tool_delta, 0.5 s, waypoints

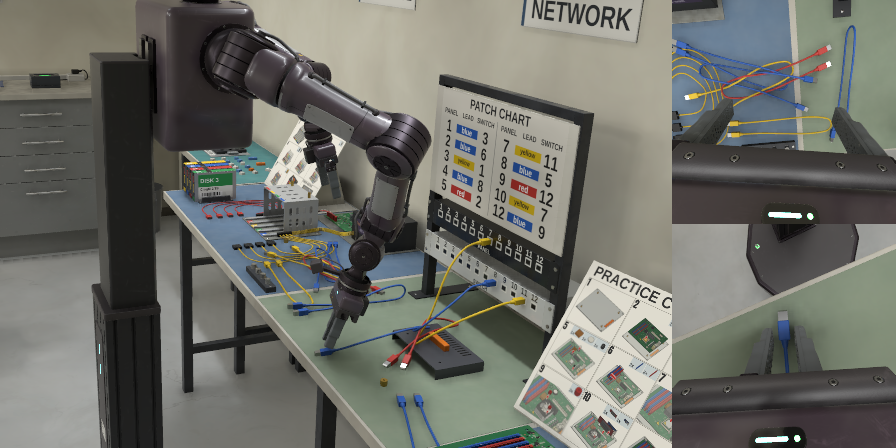R 20 767 1536, -33 94 -4, -12 0 99, 23. L 10 547 1951, 24 97 6, 25 0 -97, 110. Base. Camera 805, 1 31 95, 100 -4 0

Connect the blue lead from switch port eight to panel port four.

R492501518500496500500 L501499500 B500500500
